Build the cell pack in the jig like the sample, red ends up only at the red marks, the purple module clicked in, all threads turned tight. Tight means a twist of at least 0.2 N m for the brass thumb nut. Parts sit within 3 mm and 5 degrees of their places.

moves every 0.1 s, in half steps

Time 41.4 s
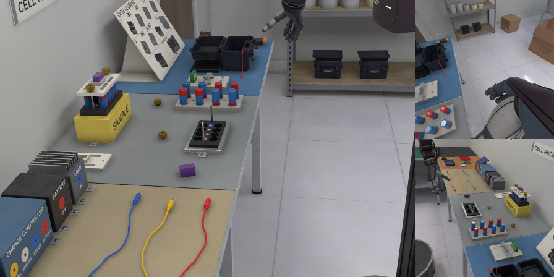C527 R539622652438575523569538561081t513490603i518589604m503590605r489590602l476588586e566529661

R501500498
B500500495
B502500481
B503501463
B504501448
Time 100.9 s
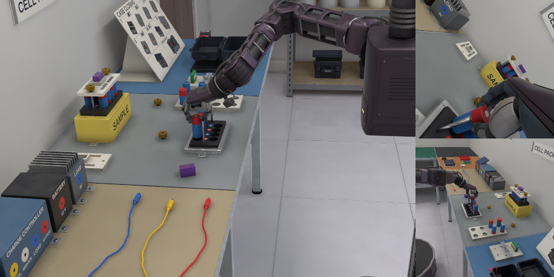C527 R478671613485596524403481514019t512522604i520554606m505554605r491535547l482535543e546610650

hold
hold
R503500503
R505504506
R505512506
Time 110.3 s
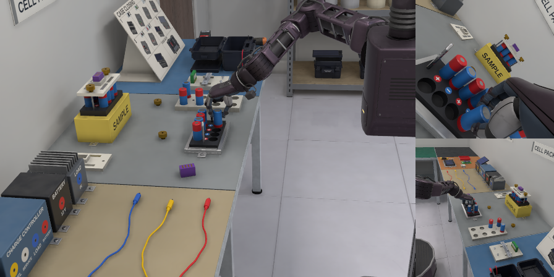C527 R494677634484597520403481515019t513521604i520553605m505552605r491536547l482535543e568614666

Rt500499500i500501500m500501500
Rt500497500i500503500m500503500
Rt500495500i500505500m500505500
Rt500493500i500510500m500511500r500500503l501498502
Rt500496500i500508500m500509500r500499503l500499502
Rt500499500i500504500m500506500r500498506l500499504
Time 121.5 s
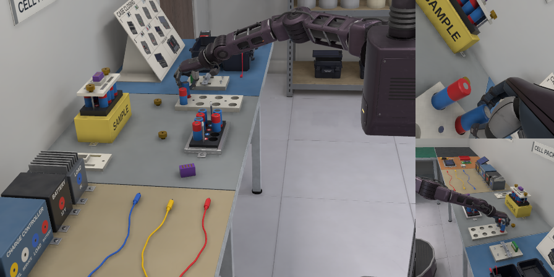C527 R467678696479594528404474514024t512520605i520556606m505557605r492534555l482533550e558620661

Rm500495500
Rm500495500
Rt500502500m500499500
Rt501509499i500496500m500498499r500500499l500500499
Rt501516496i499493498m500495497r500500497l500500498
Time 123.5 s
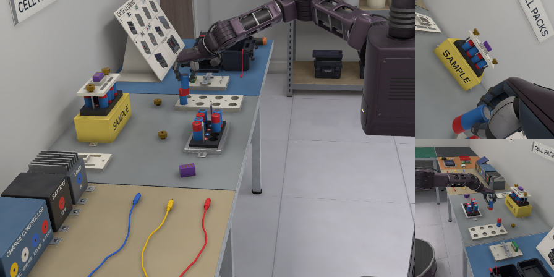C527 R470657657481594527404476514019t512521604i520554605m505552605r491534548l482534543e564604663

R542496383e494488494
R551496388e494488494
R560496393497500497500
R565500396
R566510401
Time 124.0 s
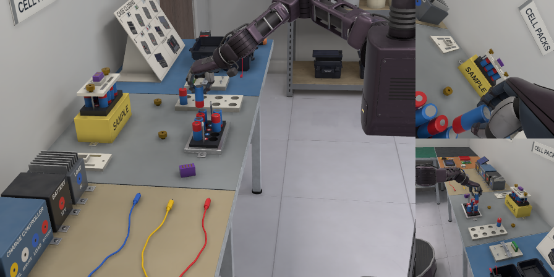C527 R483657631482595525404477514019t512521604i520554605m505552605r492535547l482535543e561602661

R555528416499498498500
R539554441
R523568465499500498500e473528486
R510564486
R504544495
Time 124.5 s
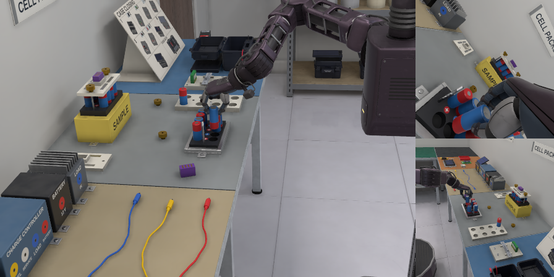C527 R491668618483595525403479514019t512521604i520554605m505552605r492535547l482535543e555607658

R502522499
hold
hold
hold
R501502502498500499500
R500504508496500499500
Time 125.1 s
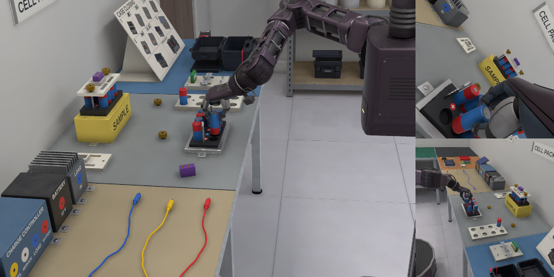C527 R491672618483596524403479514019t512521604i520554605m505552605r492535547l482535543e555609658

R500506508496500499500
R501504502
R501508498
R501514496
R501520498
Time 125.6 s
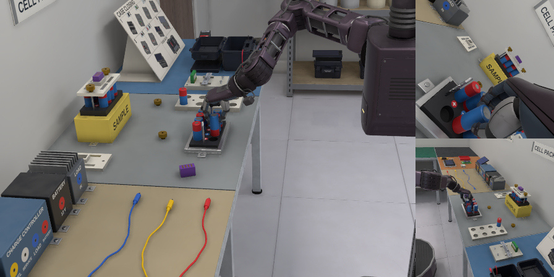C527 R491674619483596522403480515019t512521604i520554605m505552605r492535547l482535543e556610659

R501520498
R501512498
hold
hold
R502500499t501514496i499492497m500495498r500501500
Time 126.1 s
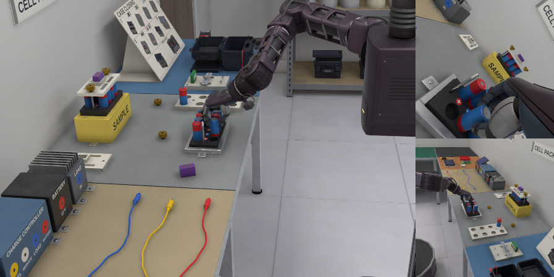C527 R491677619483596522403480515019t512521604i520554605m505552605r492535547l482535543e555612658

Rt500505499i500497499m500498499
Rt500499500i500501500m500501500r500499500
Rt500497500i500503500m500503500r500499500
Rt500495500i500505500m500505500
Rt501493500i499508500m500510500r500499503l501498502
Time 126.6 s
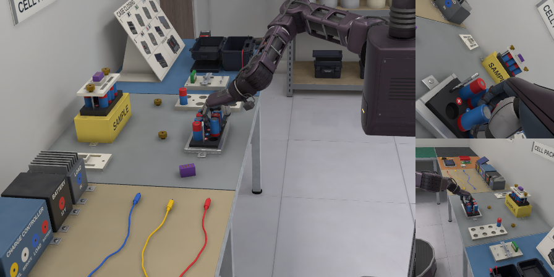C527 R491677619483596522403480515027t512517605i520558605m505556605r492535547l482535543e556612659

Rt501496500m500508500l500498505
Rt501499500i500504500m501505500r500499506l500499504
R501494498l500500502
R501474498499500502500l500501503
R498450501t500501500r500500503e514470508
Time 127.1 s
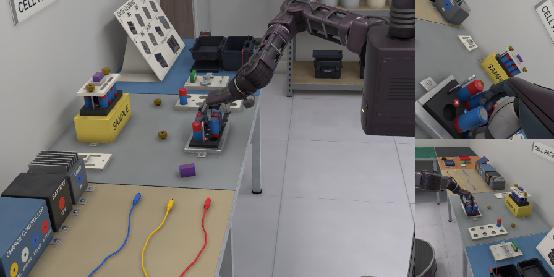C527 R491674619483596522403479515035t513515605i520563605m505563605r492534553l482533548e556611659

R492432519497500503500r500500502e527462514
R484426537497498503500l500500501
R474446565494498505500l501499501
R465472586494500505500
R461498599494500505500
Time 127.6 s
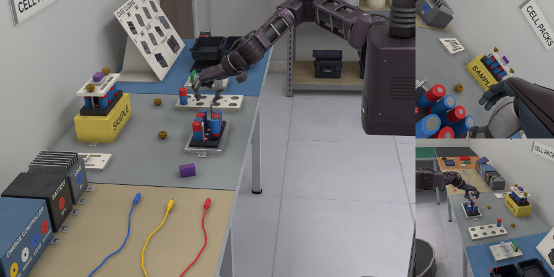C527 R485662633480596518404477515035t513516605i520563605m506563605r492533555l482533550e565606664

R458510604496500507500e534512519
R460516605496498507500
R460516603494498506500
R459516600494498506500
R458518602494500506500
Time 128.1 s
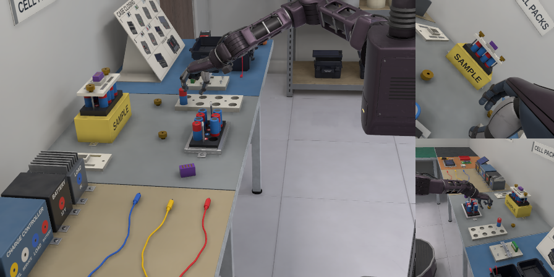C527 R475666659475596513405473515035t513516605i520563605m506563605r492533555l482533550e570609667

R458518602496500505500
R461520599496500505500e471516487
R464526589496498505500e467528484
R468534578496498505500e462546482
R478540552496500505500
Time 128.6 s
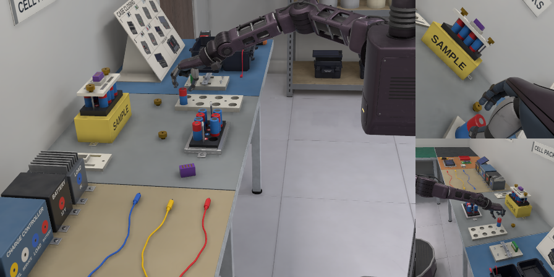C527 R466673681471595509406470515035t513516605i520563605m506563605r492533555l482533550e563614664

R491542522
R499528502
R501512496502500501500
hold
hold
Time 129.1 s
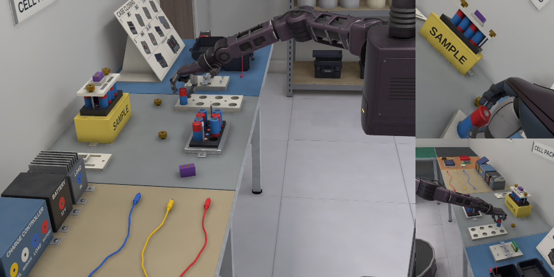C527 R465678683470595509406469515035t513516605i520563605m506563605r492533555l482533550e561620662

hold
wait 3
R504496495
hold
hold
R501500496
